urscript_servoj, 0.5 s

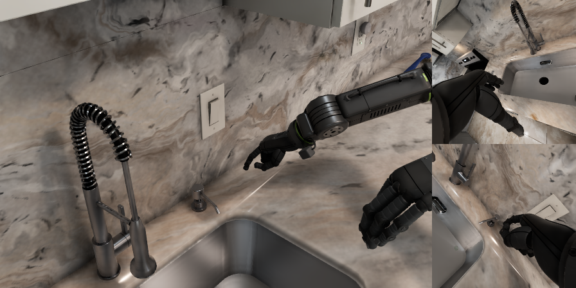R joints -5 133 -7 101 97 -41 54, 506 -489 161, 8 -5 -100, 86 -51 9, 0, tips 28 66 80, 24 92 102, 4 34 54, -8 31 49, -18 32 45. L joints 167 2 -120 73 -43 81 -124, 408 -50 397, 0 0 -100, -100 0 0, 81, tips 13 10 103, 18 -89 104, 3 -90 105, -11 -90 102, -24 -88 86. Torso joints 646. Camera 634 331 760, -1 -85 -53, -100 3 -3
servoj([-0.0787, 2.3263, -0.1197, 1.7623, 1.6930, -0.7219, 0.9467]) # right
rq_move(255) # right
set_thumb([0.028, 0.066, 0.080]) # right
set_index([0.024, 0.092, 0.102]) # right
set_middle([0.004, 0.034, 0.054]) # right
set_ring([-0.008, 0.031, 0.049]) # right
set_little([-0.018, 0.032, 0.045]) # right
servoj([2.9166, 0.0364, -2.0865, 1.2808, -0.7545, 1.4133, -2.1572]) # left
rq_move(0) # left
set_thumb([0.013, 0.010, 0.103]) # left
set_index([0.018, -0.089, 0.104]) # left
set_middle([0.003, -0.090, 0.105]) # left
set_ring([-0.011, -0.090, 0.102]) # left
set_little([-0.024, -0.088, 0.086]) # left
set_torso([0.646])

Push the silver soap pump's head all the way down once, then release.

servoj([-0.0700, 2.3265, -0.1220, 1.7700, 1.6974, -0.7287, 0.9442]) # right
set_little([-0.018, 0.031, 0.046]) # right
servoj([2.9177, 0.0371, -2.0865, 1.2832, -0.7549, 1.4120, -2.1560]) # left
